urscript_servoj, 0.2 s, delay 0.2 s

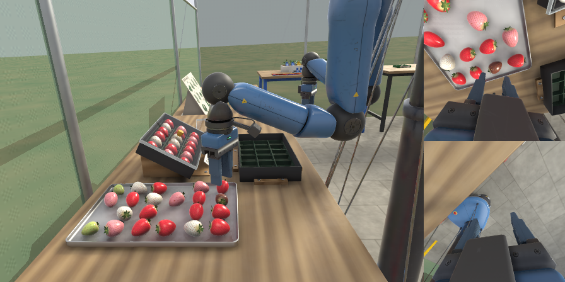R joints 36 -9 124 0 -114 -37, 308 -383 91, 0 0 -100, 1 -100 0, 71. L joints 37 -9 124 0 -114 -38, 304 386 91, 0 0 -100, -1 -100 0, 39. Torso joints 767. Base. Camera -52 935 421, 54 -77 -34, -83 -55 -5
servoj([0.6305, -0.1600, 2.1559, -0.0044, -1.9979, -0.6375]) # right
rq_move(64) # right
servoj([0.6494, -0.1651, 2.1618, -0.0005, -1.9961, -0.6626]) # left
rq_move(148) # left
set_torso([0.767])
set_base([0.000, 0.000, 0.0000])

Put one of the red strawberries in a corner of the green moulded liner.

servoj([0.6308, -0.1599, 2.1548, -0.0043, -1.9978, -0.6377]) # right
servoj([0.5451, -0.1728, 2.1581, -0.0062, -1.9824, -1.0665]) # left
rq_move(126) # left
set_base([0.000, 0.000, 0.0001])
